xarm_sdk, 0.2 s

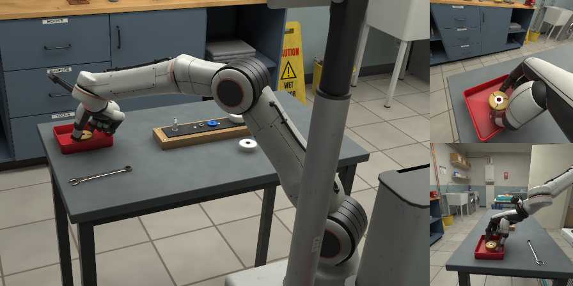R 753 388 27, 31 31 -90, 70 -71 0, 33, tips 21 30 176, 21 103 178, 9 64 89, -14 60 80, -31 59 72. Camera -654 622 791, 79 -37 -49, -39 -92 6
arm.set_servo_cartesian([753.4, 388.3, 26.6, 179.9, -25.8, 44.9])
arm.set_gripper_position(204)
arm.move_thumb(21.4, 29.8, 176.4)
arm.move_index(21.4, 103.3, 177.9)
arm.move_middle(9.0, 64.4, 88.8)
arm.move_ring(-14.1, 60.5, 79.8)
arm.move_little(-31.1, 59.1, 72.1)

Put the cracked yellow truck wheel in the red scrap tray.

arm.set_servo_cartesian([753.5, 388.3, 26.5, 179.8, -25.8, 44.9])
arm.set_gripper_position(251)
arm.move_thumb(21.4, 23.8, 176.4)
arm.move_index(21.4, 108.9, 177.9)
arm.move_middle(9.0, 63.4, 94.3)
arm.move_ring(-14.1, 59.0, 83.8)
arm.move_little(-31.1, 58.1, 74.1)
